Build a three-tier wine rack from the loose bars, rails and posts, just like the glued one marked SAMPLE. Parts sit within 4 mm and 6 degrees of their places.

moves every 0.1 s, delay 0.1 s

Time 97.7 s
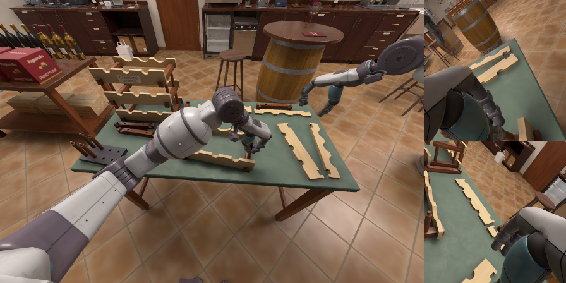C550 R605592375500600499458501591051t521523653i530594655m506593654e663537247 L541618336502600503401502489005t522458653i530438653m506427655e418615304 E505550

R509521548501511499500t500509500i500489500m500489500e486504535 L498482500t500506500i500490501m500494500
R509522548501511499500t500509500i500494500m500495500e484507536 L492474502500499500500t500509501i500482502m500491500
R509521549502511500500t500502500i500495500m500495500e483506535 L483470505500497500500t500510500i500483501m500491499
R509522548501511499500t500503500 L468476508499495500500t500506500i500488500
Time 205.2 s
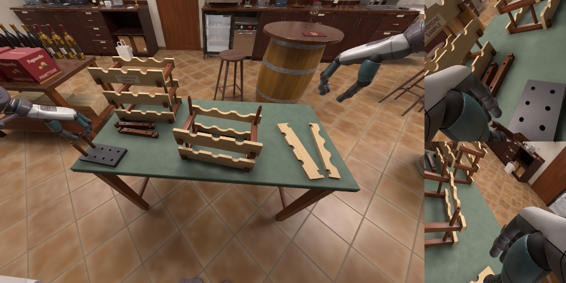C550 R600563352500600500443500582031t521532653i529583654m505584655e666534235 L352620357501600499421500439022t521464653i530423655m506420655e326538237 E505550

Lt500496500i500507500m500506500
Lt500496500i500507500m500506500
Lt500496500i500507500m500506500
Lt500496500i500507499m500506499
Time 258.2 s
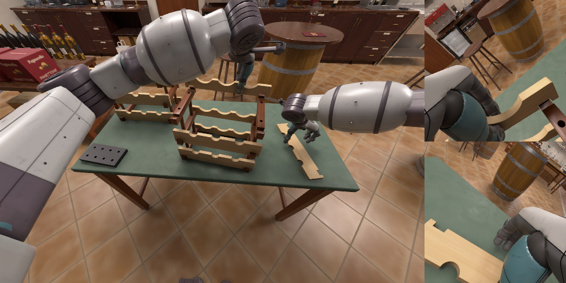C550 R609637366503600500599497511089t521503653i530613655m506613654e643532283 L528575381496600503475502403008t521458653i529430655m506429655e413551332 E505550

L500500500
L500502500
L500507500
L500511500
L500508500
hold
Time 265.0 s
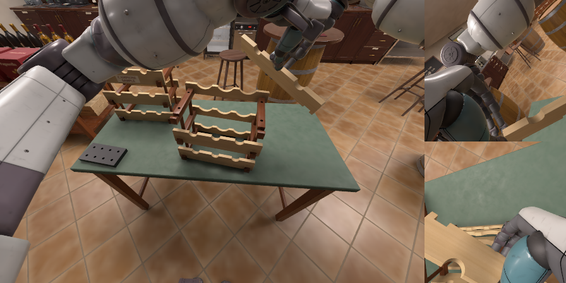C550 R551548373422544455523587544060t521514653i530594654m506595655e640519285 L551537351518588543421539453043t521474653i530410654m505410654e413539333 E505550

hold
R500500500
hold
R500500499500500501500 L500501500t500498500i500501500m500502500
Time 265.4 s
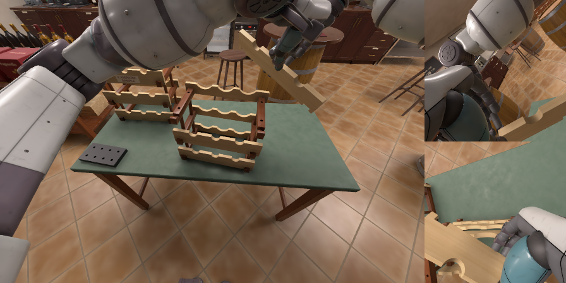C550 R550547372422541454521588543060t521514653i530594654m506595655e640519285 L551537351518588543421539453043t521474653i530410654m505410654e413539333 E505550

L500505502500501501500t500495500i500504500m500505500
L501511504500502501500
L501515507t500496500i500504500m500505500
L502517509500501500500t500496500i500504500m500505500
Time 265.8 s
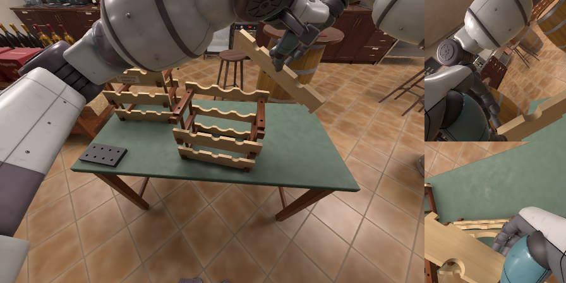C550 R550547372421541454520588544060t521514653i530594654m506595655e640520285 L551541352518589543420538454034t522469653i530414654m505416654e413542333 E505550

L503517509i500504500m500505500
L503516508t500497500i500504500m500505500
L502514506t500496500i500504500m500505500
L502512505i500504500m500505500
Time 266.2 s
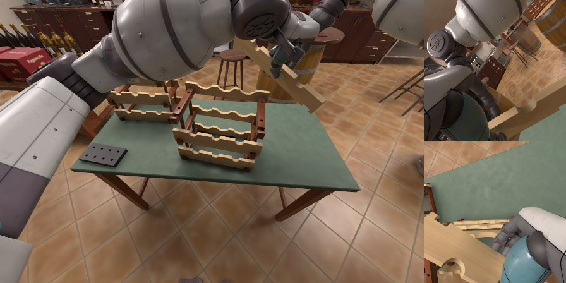C550 R550547372421541454520588543060t521514653i530594654m506595655e640520284 L552547356518589543419538455026t522466653i530419654m505421654e413547332 E505550

L501507503t500496500i500504500m500505500e499501499
Lt500496500i500504500m500505500
Lt500496500i500504500m500505500
Lt499496500i500504500m501500500
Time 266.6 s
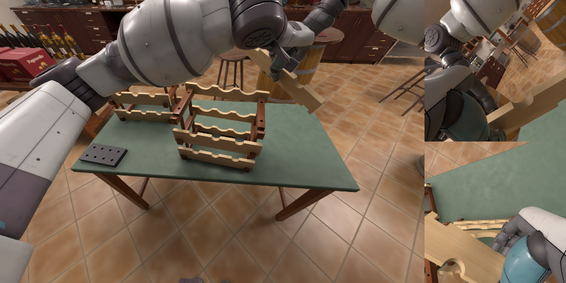C550 R549547372421541454520588544060t521514653i530594654m506595655e640520285 L552550357518589543419538455016t522461653i530424654m505427655e412548332 E505550

Lt499496500i500505500
Lt500501500i500505500m500499499
Lt500499500i500501500m500502499
Lt501489496i500506497m500505498
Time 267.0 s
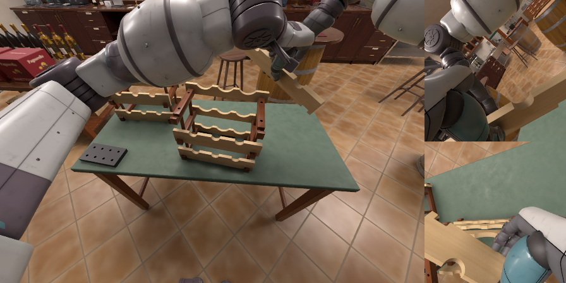C550 R550547372421541454520588543060t521514653i530594654m506595655e640520284 L552550357518589543419538455013t521460653i530428655m506426655e412548332 E505550

Rt502524498i499486498m500491498 Lt502477492i500511495m500508497
R501500501t501508500i500495500m500497500 Lt503472489i499516493m500510496
R501500501t500499500i501500500m500501500 Lt503474490
Ri501500500
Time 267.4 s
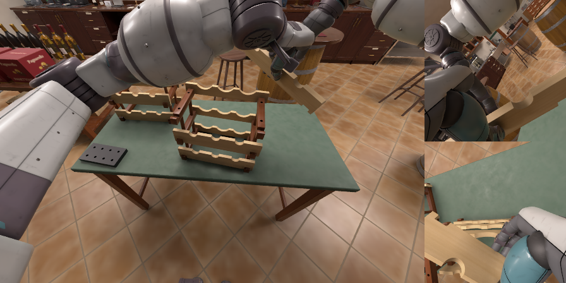C550 R550547372421541454520588543062t522513653i530594655m506595655e640520285 L552550357518589543419538455008t521457652i529428654m505428654e412548332 E505550

Rt499500500i500501500m500501500
Rt499500500m500501500
R501499500t500498500i499503500m500503500
R506497503t500495500i500509500m500509500
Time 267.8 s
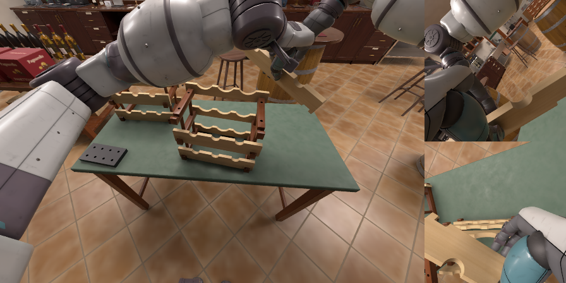C550 R550547372421541454520588543066t521511653i530597655m506597655e640520285 L552550357518589543419538455008t521457652i529428654m505428654e412548332 E505550

R512494507t500493500i500513500m500511500
R517491511t500494500i500511500m500510500
R520489512t500497500m500506499e498492502
R519490511t501500500
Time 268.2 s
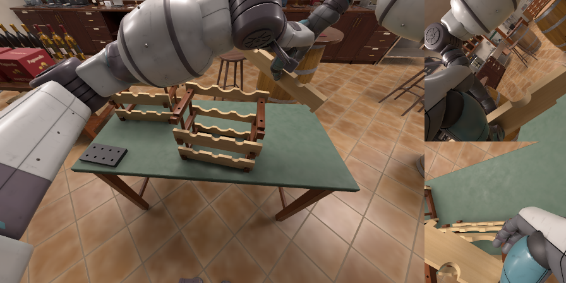C550 R557544376421541454520588543085t521504653i530610655m506609655e639518285 L552550357518589543419538455008t522457652i529428654m505428654e412548332 E505550

R514492508t500501500
R507496504
Rt500501500
hold
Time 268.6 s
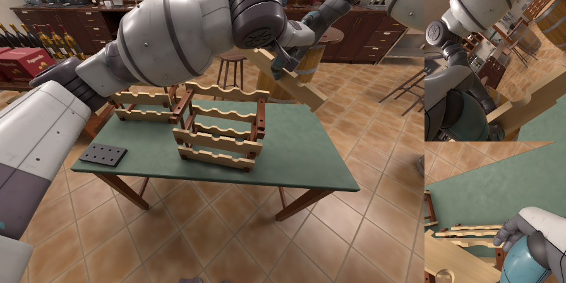C550 R560541378421541454520588543085t521505653i530610655m506610654e638517286 L552550357518589543419538455008t522457652i529428654m505428654e412548332 E505550

hold
Le498492500
Lt502475491e494481500
R500500500 L500499499e492473499
Le492471498
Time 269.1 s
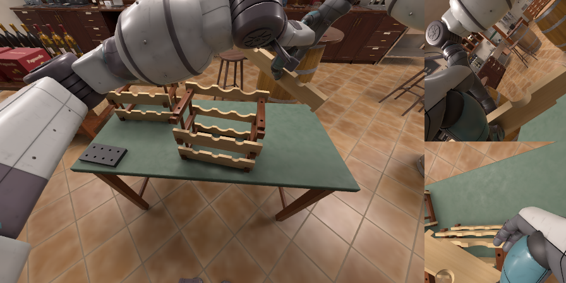C550 R560541378421541454520588543085t521505653i530610655m506610654e638517286 L552550357518589543419538455008t521457652i529428654m505428654e410541332 E505550

Le494471498
L500500500e494479498
hold
hold
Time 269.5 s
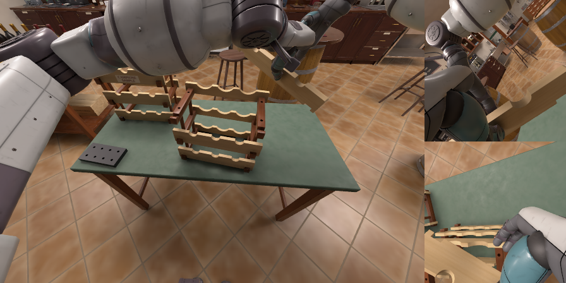C550 R560541378421541454520588543085t521505653i530610655m506610654e638517286 L553550357518589543419538455008t521457653i529428654m505428654e408533332 E505550

hold
hold
hold
R503492501502499499500
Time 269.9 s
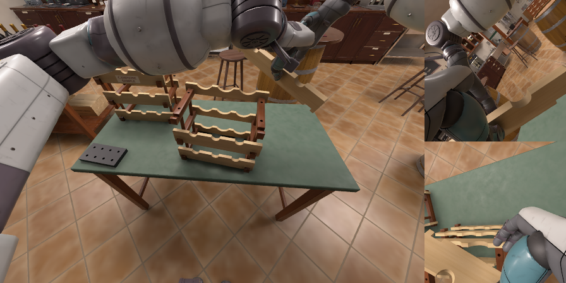C550 R560542378421541454520588543085t521505653i530610655m506610654e638517286 L553550357518589543419538455008t521457653i529428654m505428654e408533332 E505550

R507484503504497499500 L498500500
R513482505506493498500 L491501503499498500500
R517487506509490496500 L482502508497495500500
R520491506511488495500 L471503511494490501500
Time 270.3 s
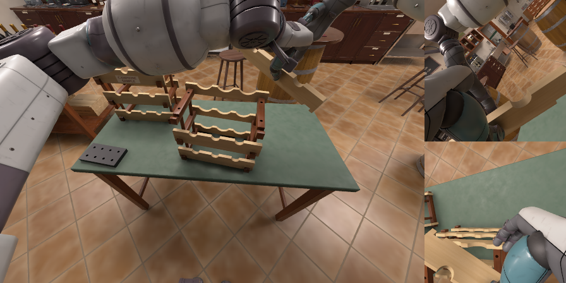C550 R566536380427548451519583553085t521505653i530610655m506610654e637515287 L549551358516590541421537451008t521457653i529428654m505428654e405534331 E505550

R521495505512487495500 L462504512492487501500e478496492
R521499504513487496500 L459504508491486501500e477495491
R520500502513487496500e506498494 L458504503490484501500t501475491i501516494e479495491
R520501499513487495500e506497492 L461503496489483501500e481492491
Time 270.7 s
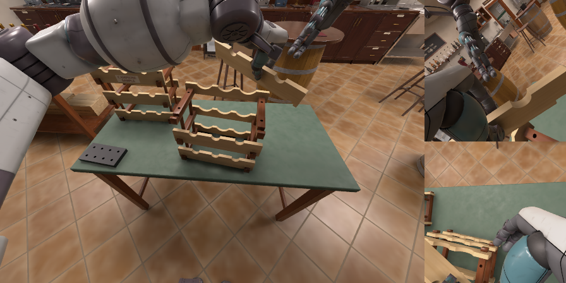C550 R576535381441562448512570570085t521505653i530610655m506610654e638513285 L532552361508595532433529431008t521457653i529428654m505428654e396532327 E505550

R518502498513487495500e508499491 L465503489489484501500
R517505496512487495500e510502488 L469504482489484501500
R517504495512487496500 L472505476489483501500m501510495
R516505493512487496500 L475509468489483502500
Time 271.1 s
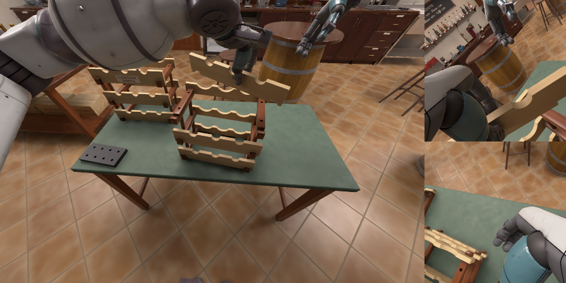C550 R584538380456575451501555583085t521505653i530610655m506610654e642514281 L517555354502598517452516414008t521457653i530428654m505428654e390530324 E505550

R516506492513487495500 L479514463490484502500
R514505490513487495500 L484519463491486502500
R513505488512487496500 L489524467492489502500e502504502
R511506486512487496500 L494525478495494501500e502506501
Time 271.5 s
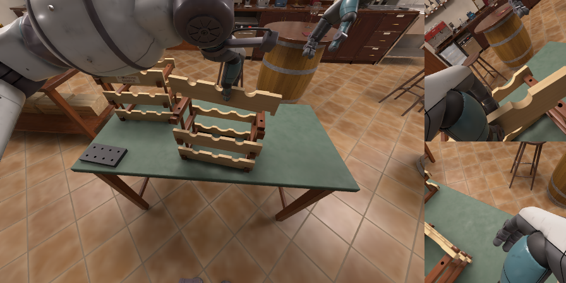C550 R590540377469585458489541591085t521505653i530610655m506610654e648517273 L510562341499600506469505405008t521457653i530428654m506428654e389532324 E505550

R511506485512487496500 L498521490497497501500e502507501
R510506483512487496500 L500512497
R510504481513487496500
R509505479513487495500
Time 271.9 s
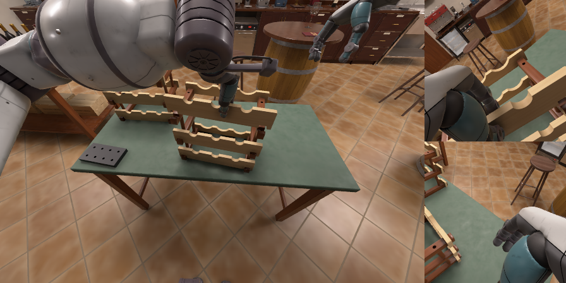C550 R595543371482594470474525593085t521505653i530610655m506610654e655521262 L509569336498600502473502404008t521457653i530429654m506428654e389534324 E505550

R508505477512487496500
R506505476512487496500
R506504475512487496500e513506466
R505503476511488496500
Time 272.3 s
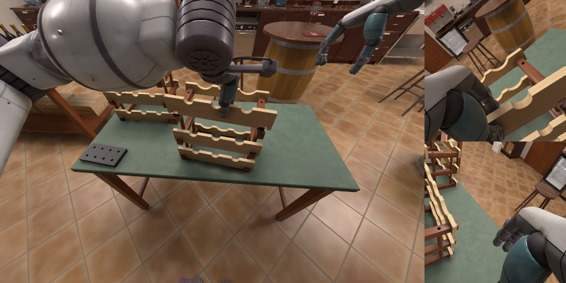C550 R598545362494599486457510590085t521505653i530610655m506610654e662524249 L509569336498600502473501404008t521457653i530429654m506428654e389534324 E505550

R504501477509490497500
R502500482507492498500
R502500487505494499500
R501500494
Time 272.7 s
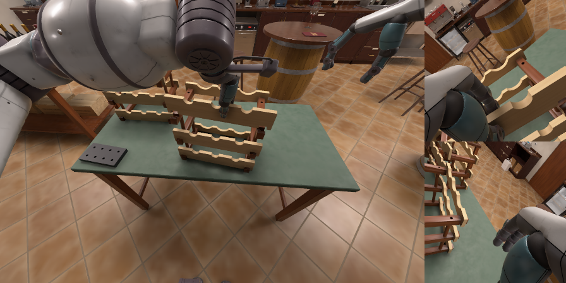C550 R600546353500600499445501583085t521505653i530610655m506610654e665527239 L509568336498600502473501404008t521457653i530429654m506428654e389534324 E505550

R500500498500499500500
hold
hold
R500500500 L500500500500499501500
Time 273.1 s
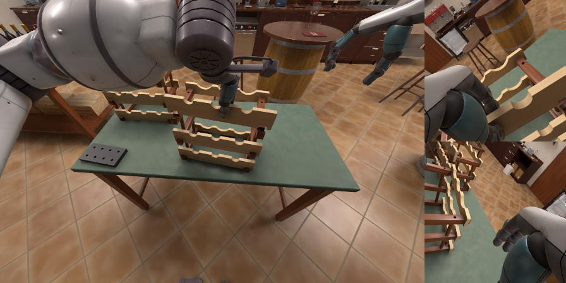C550 R600546352500600500443500582085t521505653i530610655m506610654e665527238 L509569336498600502473501404008t521457653i530429654m506428654e389534324 E505550

L500501500500498501500
L501502500500497501500
L500502500
hold
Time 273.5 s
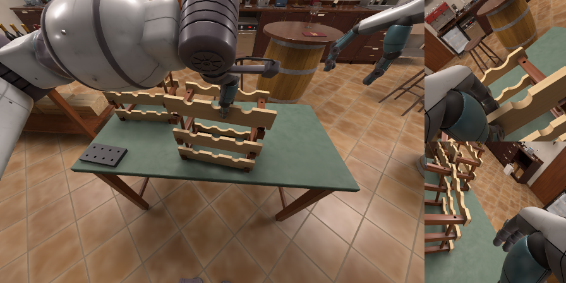C550 R600546352500600500443500582085t521505653i530610655m506610654e665527238 L509569336497600502476501403008t521457653i530429654m506428654e391534325 E505550

L500500500500499500500
hold
hold
hold
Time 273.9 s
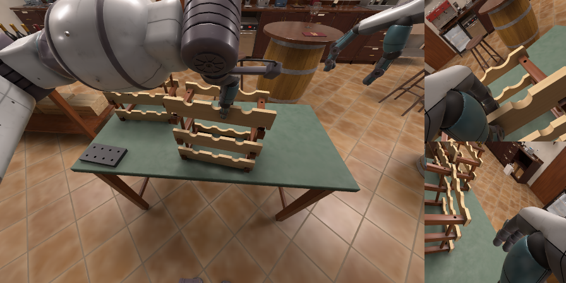C550 R600546352500600500443500582085t521505653i530610655m506610654e665527238 L509570336497600502477501403008t521457653i530429654m506428654e391534325 E505550

L500501500
L500506499
L500510499m501511494
L500508500
hold
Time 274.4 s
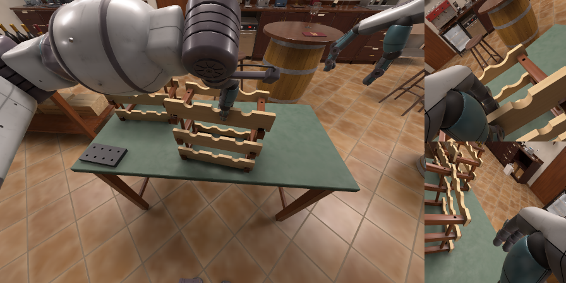C550 R600546352500600500443500582085t521505653i530610655m506610654e665527238 L509573336497600502477501403008t521457653i530429654m506428654e391536325 E505550

hold
hold
L500500500499500500500
hold
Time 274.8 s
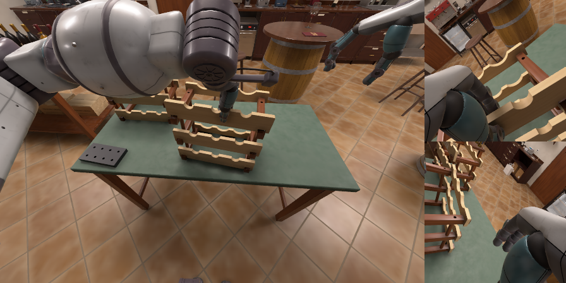C550 R600546352500600500443500582085t521505653i530610655m506610654e665527238 L509573336497600501477500403008t521457653i530429654m506428654e391536325 E505550

L499503500
L499506500
L500508500
L500508500
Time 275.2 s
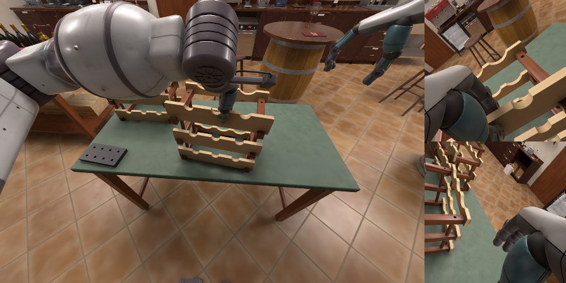C550 R600546352500600500443500582085t521505653i530610655m506610654e665527238 L509576336497600501477500403008t521457653i530429654m506428654e390538325 E505550

L500505500
hold
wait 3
Lt501487496i499508497m500506497
L500499500t501500500i500501500m500501500
